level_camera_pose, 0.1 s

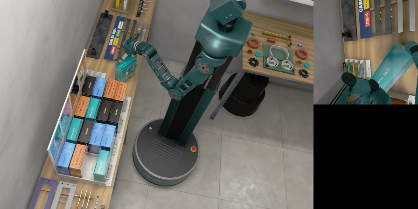R 18 1380 1174, -39 85 36, 58 53 -62, 112, tips 0 27 101, 71 41 152, -72 41 153. Base. Camera 1594, 13 85 51, 99 -15 0
R505845544461585536558553438112t500500500i500500500m500500500 B500500500

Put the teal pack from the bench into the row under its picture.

R504845544461585536558553438111t500499498i499499500
